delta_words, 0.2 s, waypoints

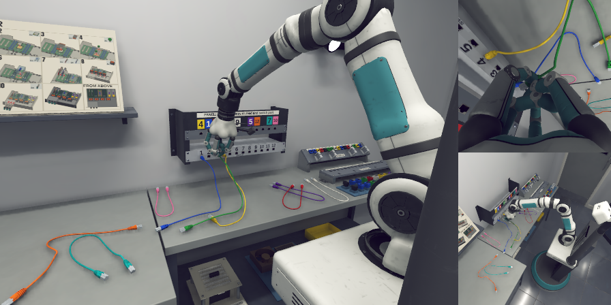R -34 252 867, -16 95 26, -84 1 -54, 5, tips 0 -5 139, -14 5 115, 5 9 139, -8 14 140, 20 7 90. Base. Camera 1308, 0 27 96, 100 -2 0

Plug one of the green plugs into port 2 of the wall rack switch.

R left 8 down 16 away 18 tipaway 1 ccw 3 tipright 1 close 5t500515487i496501492m496489492r504487493l499499504 B500500500
